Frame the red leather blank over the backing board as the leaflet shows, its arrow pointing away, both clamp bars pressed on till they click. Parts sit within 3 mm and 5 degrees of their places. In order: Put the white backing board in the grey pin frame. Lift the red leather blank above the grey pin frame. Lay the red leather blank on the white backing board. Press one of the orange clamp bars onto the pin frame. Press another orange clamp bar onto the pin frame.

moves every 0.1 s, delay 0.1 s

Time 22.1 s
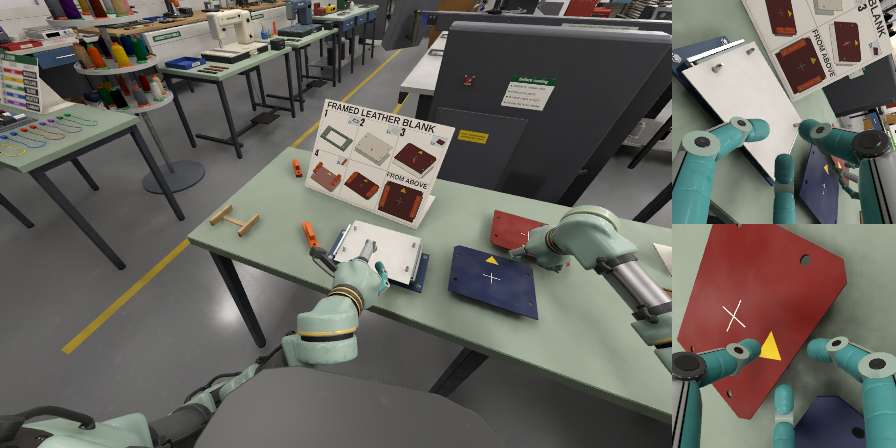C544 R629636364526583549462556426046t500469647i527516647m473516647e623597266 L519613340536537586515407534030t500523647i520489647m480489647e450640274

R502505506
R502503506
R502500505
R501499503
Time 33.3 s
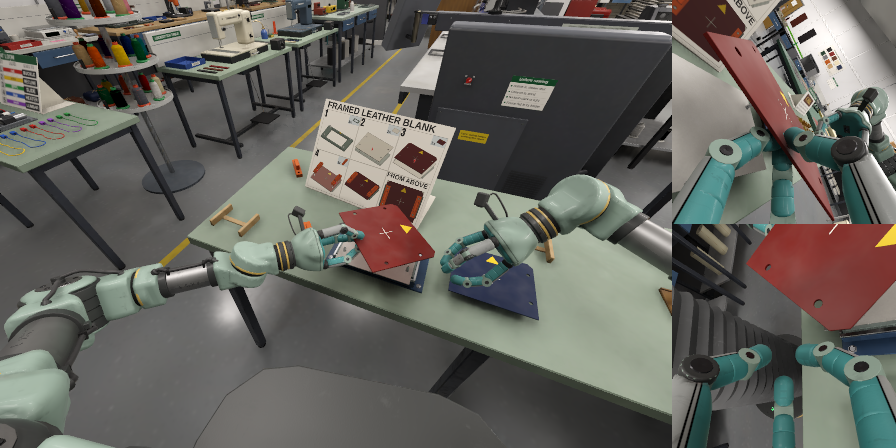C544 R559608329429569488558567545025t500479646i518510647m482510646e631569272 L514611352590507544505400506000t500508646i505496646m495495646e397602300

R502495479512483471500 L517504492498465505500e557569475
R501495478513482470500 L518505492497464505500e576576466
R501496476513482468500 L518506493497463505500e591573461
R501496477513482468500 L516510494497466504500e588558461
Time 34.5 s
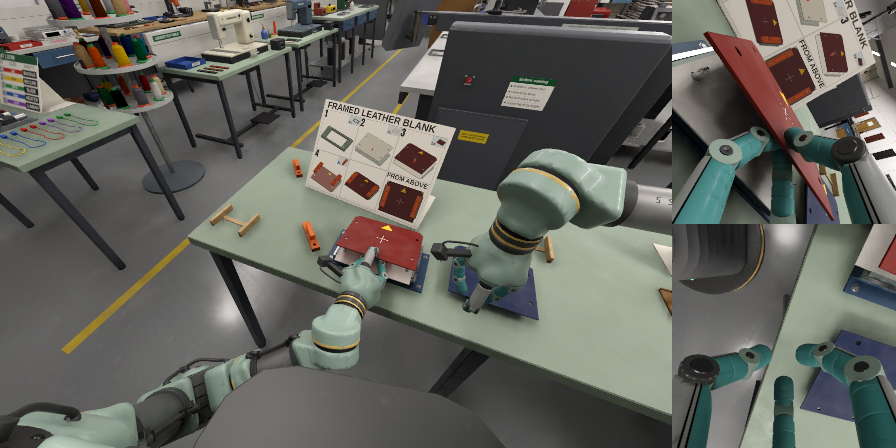C544 R562607314499600500556500583025t500479646i518510647m482510646e625547281 L523622350538518591506402516000t500508646i505496646m495495646e437636280

hold
L499501499501500499500
R499499499500500499500 L498503500502500499500
L497506500502500498500
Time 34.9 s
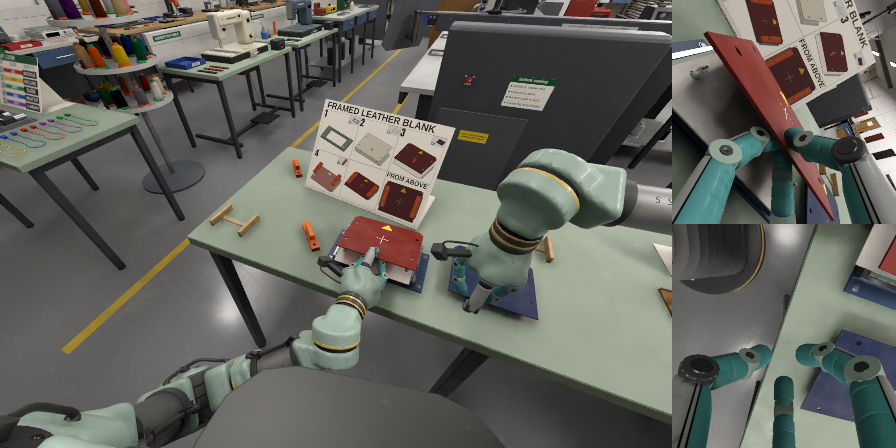C544 R562607314499600500556501583025t500479646i518510647m482510646e625547281 L523622350538517591506401516000t500508646i505496646m495495646e437636280

L497506500503500498500
L497507500502500498500
L498506500
L499505500
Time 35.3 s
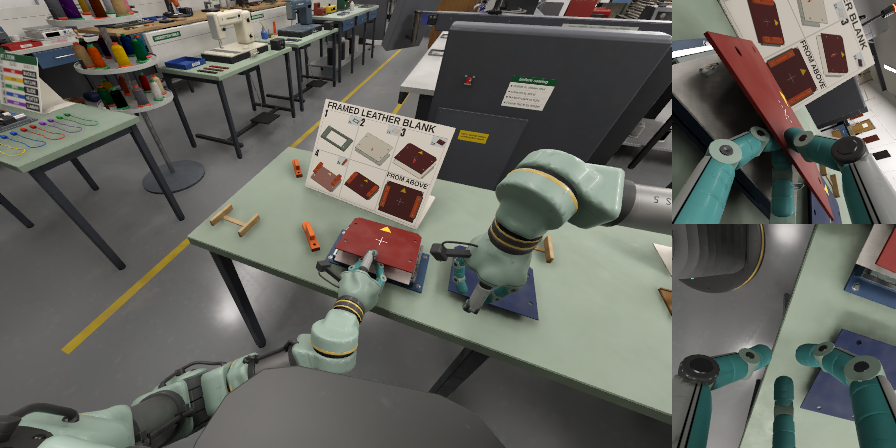C544 R562607314500600500556500583025t500479646i518510647m482510646e624547282 L522625350538514591504401514000t500508646i505496646m495495646e435637278

L499505499
L499506499
L499506499
hold
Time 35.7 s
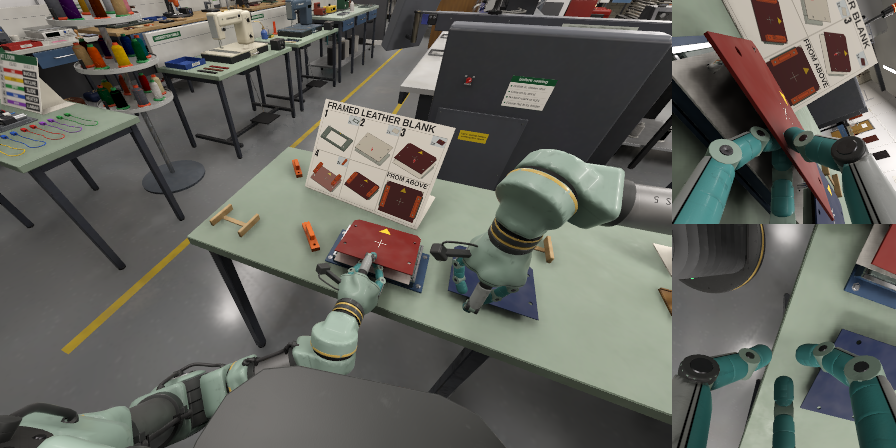C544 R562607314500600500556500583025t500479646i518510647m482510646e624547282 L522627350538514591504401513000t500508646i505496646m495495646e434637278

hold
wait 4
L498498500
hold
hold
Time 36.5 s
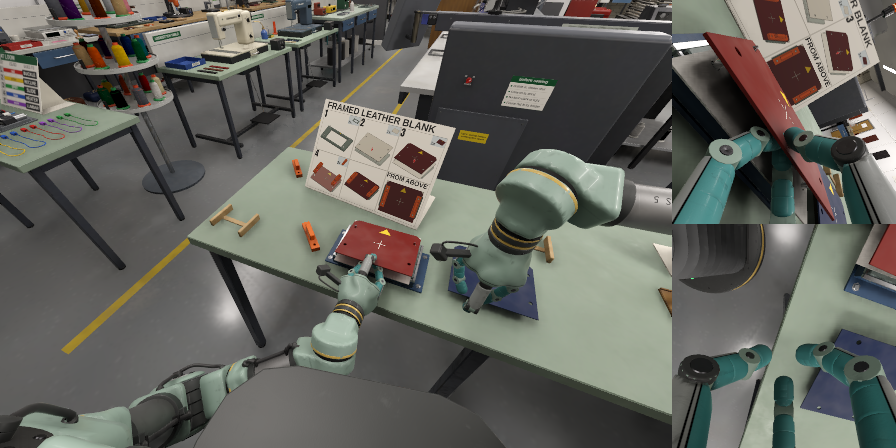C544 R562607314500600500556500583025t500479646i518510647m482510646e624547282 L522628350538514591504401514000t500508646i505496646m495495646e434637277

hold
L499500499495500502500
L499502499490500504500
L499503499485500506500
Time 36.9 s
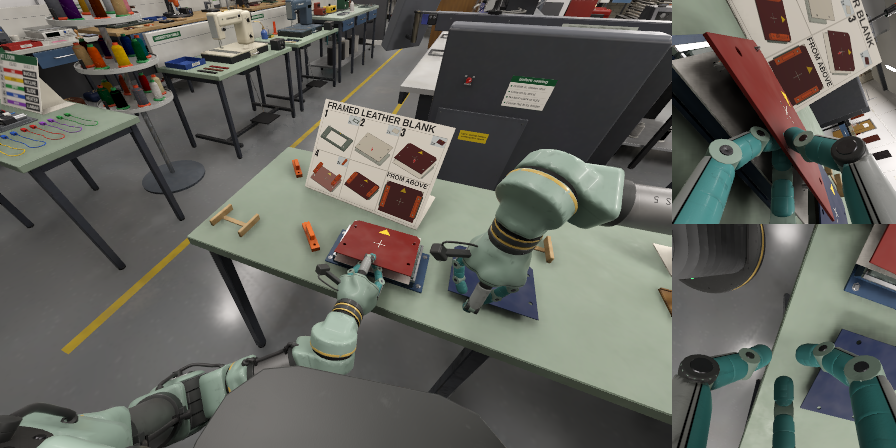C544 R562607314500600500556500583025t500479646i518510647m482510646e624547282 L522628350538517591505401516000t500508646i505496646m495496646e434637278

L499503499485500506500t500481488i477514481m523515481
L500501499489500505500t500493497i492505495m509506495
L499501498t500501500i501500500m499500500
L498500497t500502500i502499500m498499500
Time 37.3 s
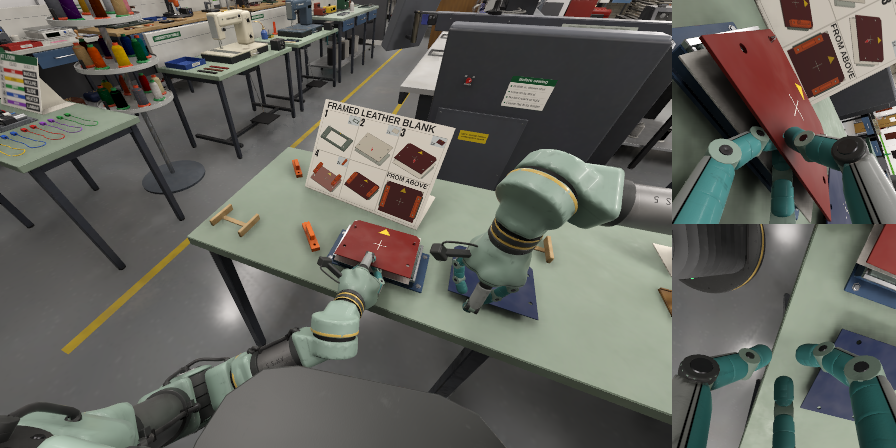C544 R562607314500600500556500583025t500479646i518510647m482510646e624547282 L522630350537532587511405531000t500509646i506495646m495495646e438637280

L498500496499500500500t500503499i502499499m497499499
L497500494t500503499i503498499m497498499
L496501491t500504500i506497500m494497500
L495501489t500504501i507496501m493497501
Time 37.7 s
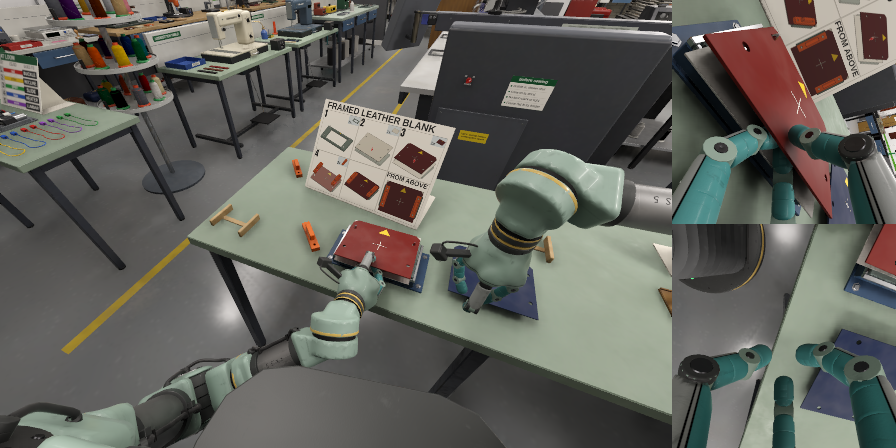C544 R562607314500600500556500583025t500479646i518510647m482510646e624547282 L522630349536534587511406532006t500513646i508495646m492494646e438637279

L494501487t500501501i507496501m493497501
L493500486m494497501
L493499485t500504500i508494501m492495501
L493491486t500507500i511492501m490493501
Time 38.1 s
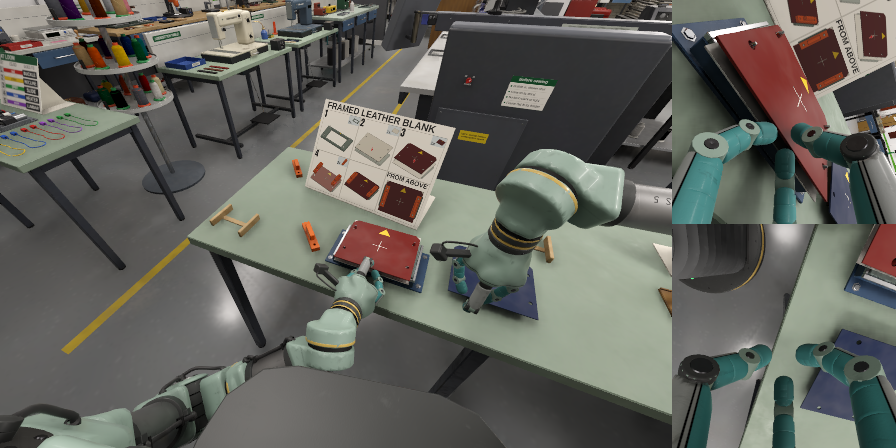C544 R562607314500600500556500583025t500479646i518510647m482510646e624547282 L520631345537534587511406532017t500515647i515492646m485492646e436638276

L494481488t500507500i506497500m493496500
L496468491499500501500i501499500m499499500
L497459494498500502500i498501500m502501500
L499458498498501502500i498501500
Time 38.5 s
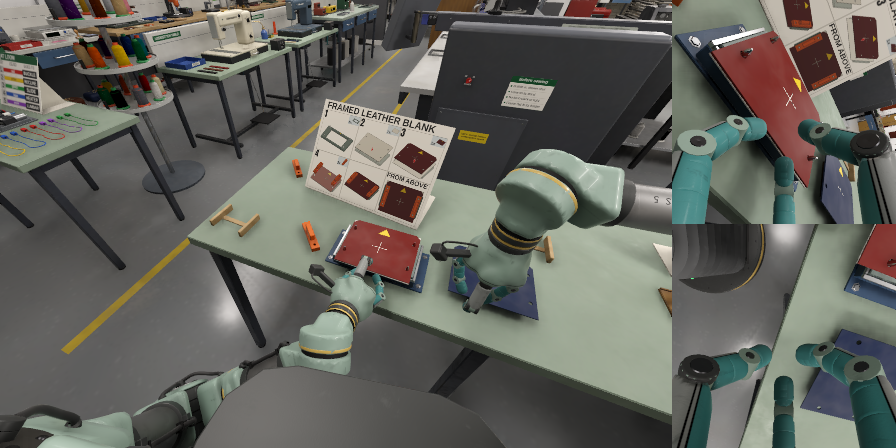C544 R562607314500600500556500583025t500479646i518510647m482510646e624547282 L518624341536535587512406533033t500523647i522487647m478487647e437639274

L499465499498501502500
L500478500
hold
hold
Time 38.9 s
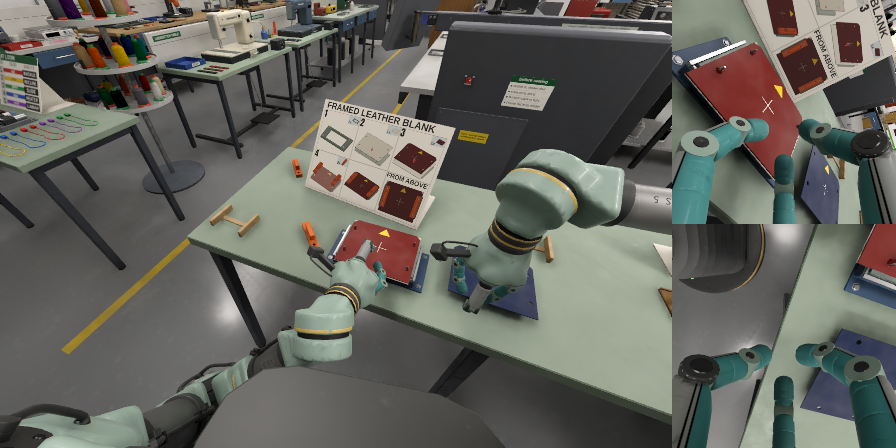C544 R562607314500600500556500583025t500479646i518510647m482510646e624547282 L518614341536537585514407535030t500523647i520488646m480488647e445638278

hold
hold
L493499506499499501500t500504500i503498500m497498500
L485499515497499503500
L473500528495499505500
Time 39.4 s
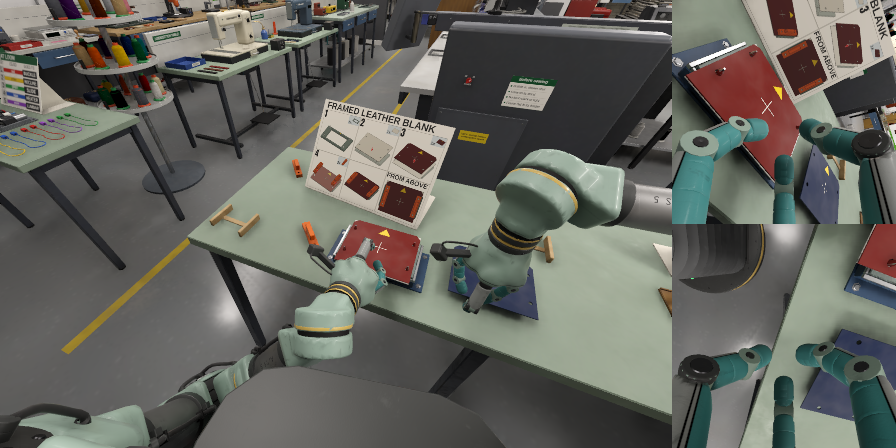C544 R562607314500600500556500583025t500479646i518510647m482510646e624547282 L517613342536538585515408535033t500525647i521487646m479488647e446638278

L462500540492500507500
L449501551490502509500
L439499559487504510500e451467543
L432498561486507510500e441458543
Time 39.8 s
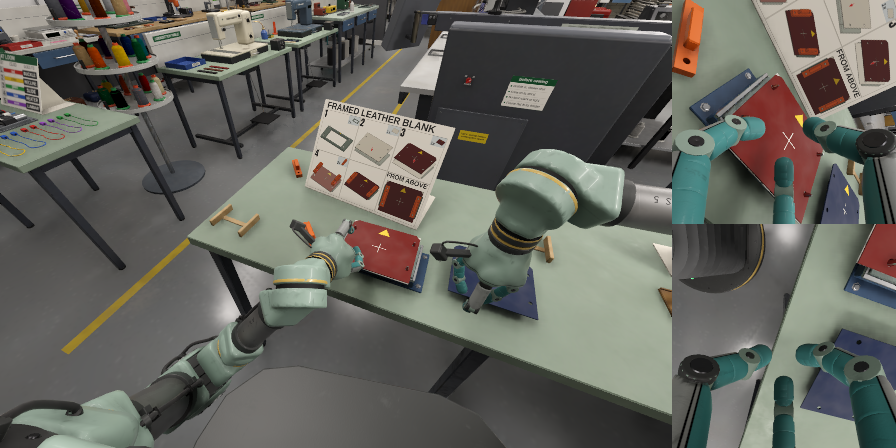C544 R562607314499600500556500583025t500479646i518510647m482510646e624547282 L504614356533549581523413543038t500527647i523486647m477486647e439633286

L428496560485509510500e437451539
L424497553483511511500e436446534
L420498546480512512500e442443528
L416501533477511514500e450442524
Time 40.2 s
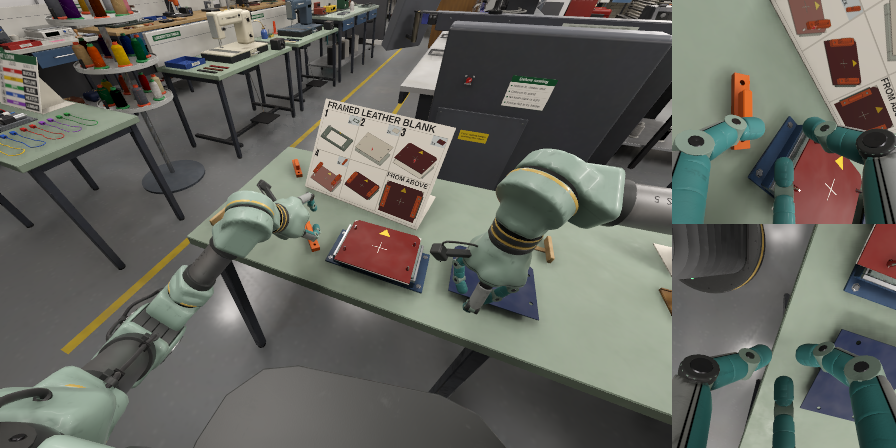C544 R562607314500600500556500583025t500479646i518510647m482510646e625547281 L480615375533567567539426555038t500527647i523486647m477486647e418618299

L414502522474510516500e459441522
L413503508470507519500e467441521
L414503497467504520500e476442521
L421500488467501520500
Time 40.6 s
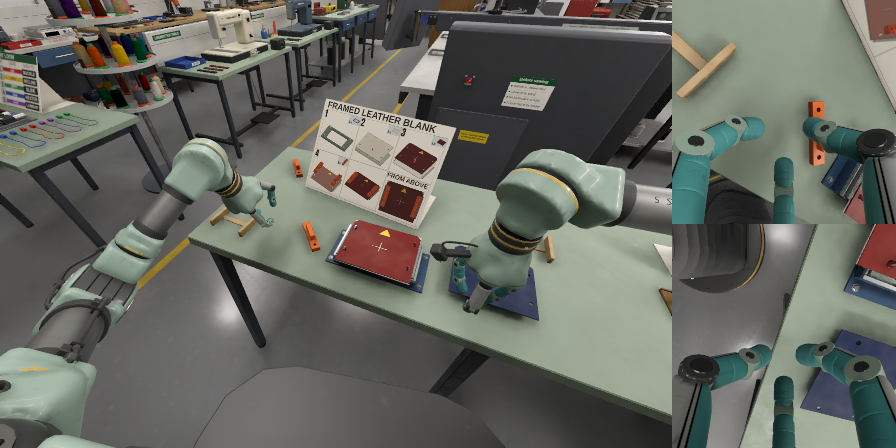C544 R562607314500600500556500583025t500479646i518510647m482510646e625547281 L451617382523589539557455569038t500527647i523486647m477486647e402598306

L432498483470499519500
L449496484476499515500
L464496487482499511500
L480497492490499506500
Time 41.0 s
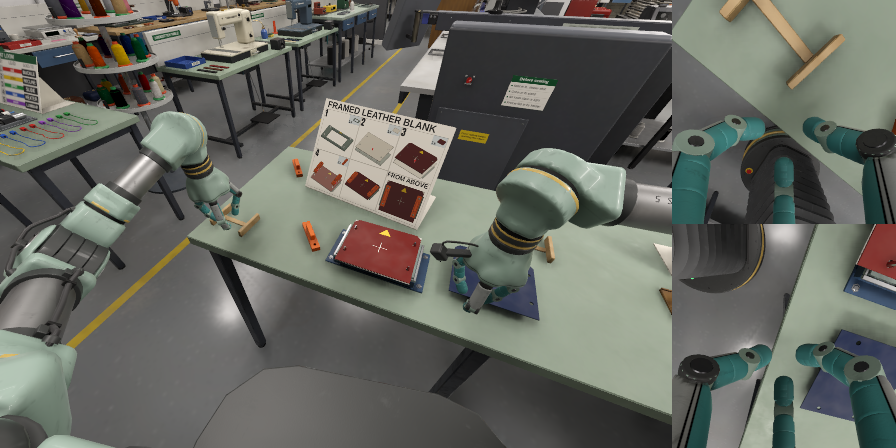C544 R562607314500600500556500583025t500479646i518510647m482510646e625547281 L428617376504600507562492578038t500527647i523486647m477486647e396581311

hold
hold
L501498498
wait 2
B501504496
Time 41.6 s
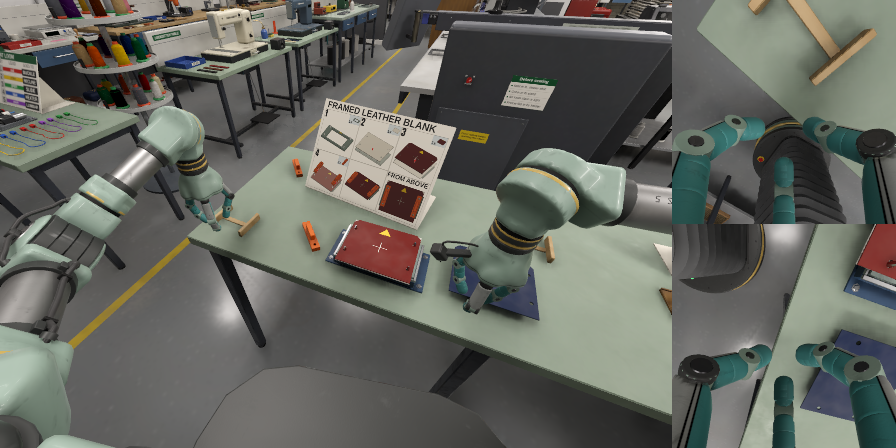C544 R562607314500600500556500583025t500479646i518510647m482510646e625547281 L424617375500600501562499579038t500527647i523486647m477486647e396577312

B504512490
B507521482
B511530475
B514538468
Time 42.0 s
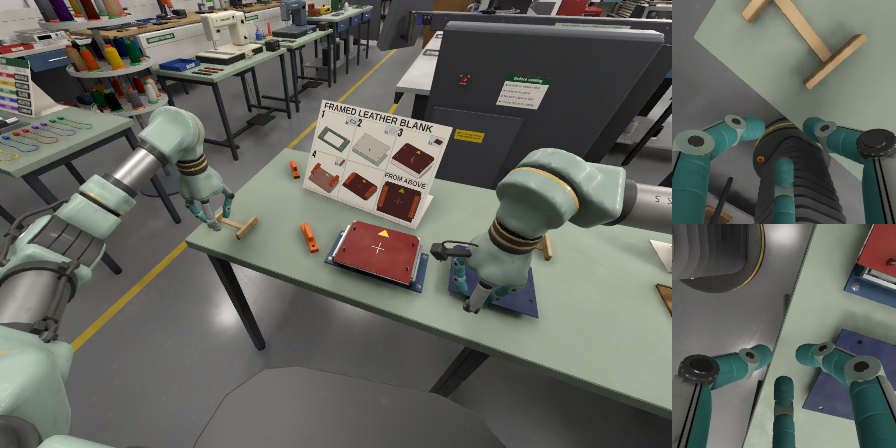C544 R562607314499600500556500583025t500479646i518510647m482510646e623547282 L424616375500600501562499579038t500527647i523486647m477486647e394577313

B517546461
B519552455
B521557450
B523561446
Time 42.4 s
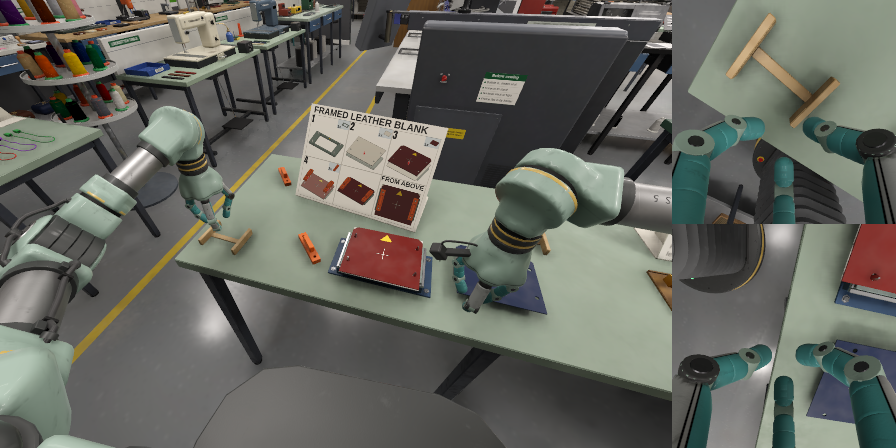C544 R562607314500600500556500583025t500479646i518510647m482510646e624547282 L424617375500600501562499579038t500527647i523486647m477486647e396577313

B525565443
B526568441
B526569440
B526569440
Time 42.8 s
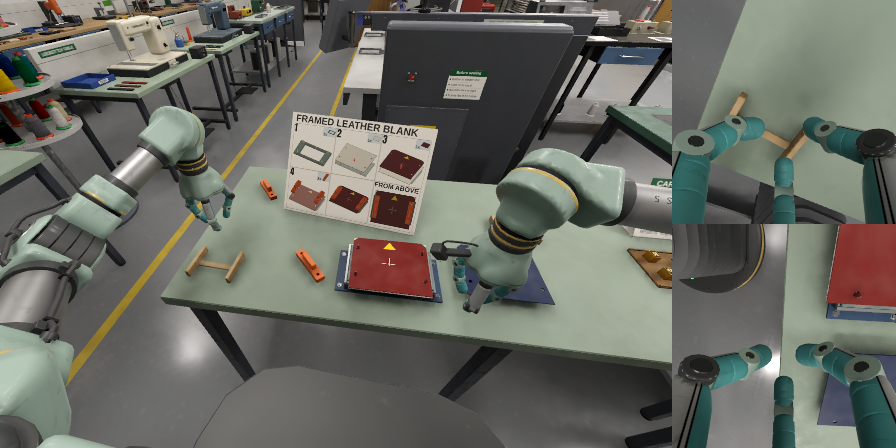C544 R562607314500600500556500583025t500479646i518510647m482510646e625547282 L424617375500600501562499579038t500527647i523486647m477486647e396577313

B526568441
B526566443
B524562446
B522557450
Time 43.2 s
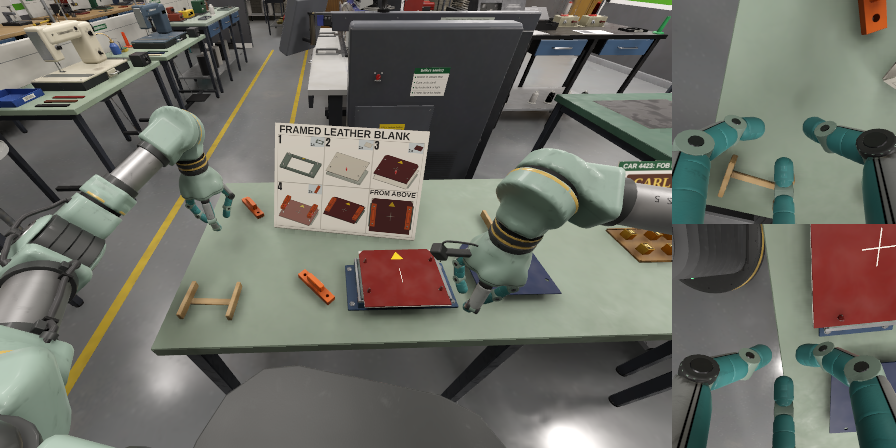C544 R562607314500600500556500583025t500479646i518510647m482510646e625547282 L425617375501600501562499579038t500527647i523486647m477486647e397577313

R502499498 B519551455
B516545461
B513538467
B510530474
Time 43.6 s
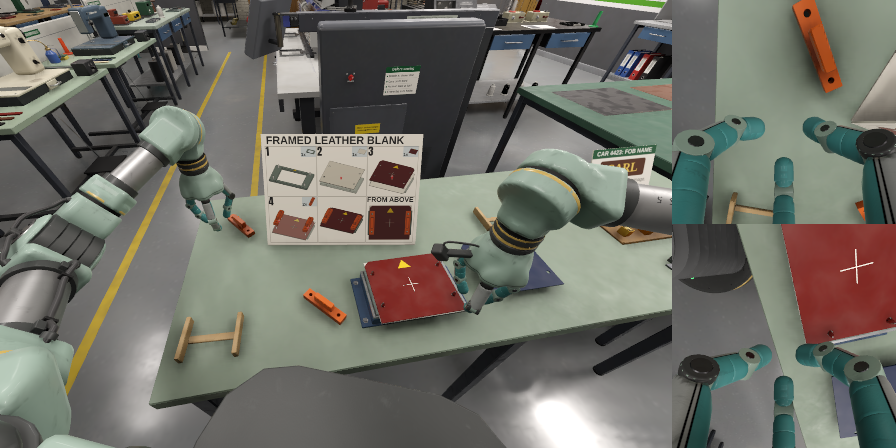C544 R563607314500600500556500583025t500479646i518510647m482510646e626547280 L425617375501600500562499579038t500527647i523486647m477486647e397577312

B507521482
B504512490
L502497498
hold
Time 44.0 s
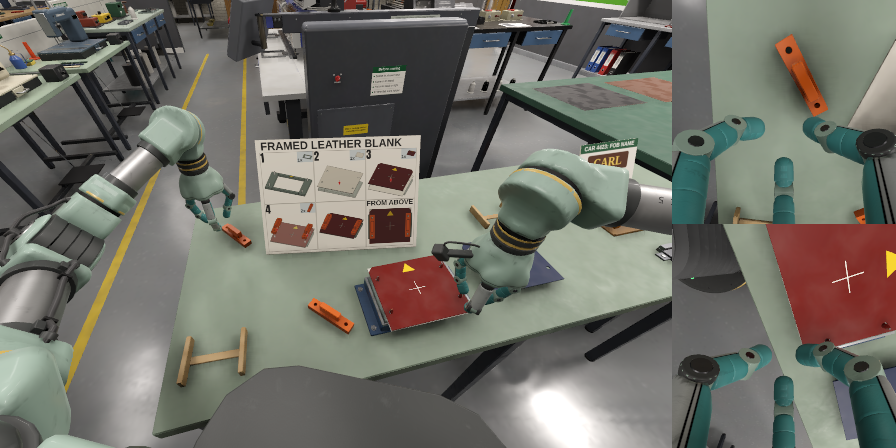C544 R563607313500600500556500583025t500479646i518510647m482510646e626547280 L425617375501600500562499579038t500527647i523486647m477486647e397577312

hold
hold
hold
hold
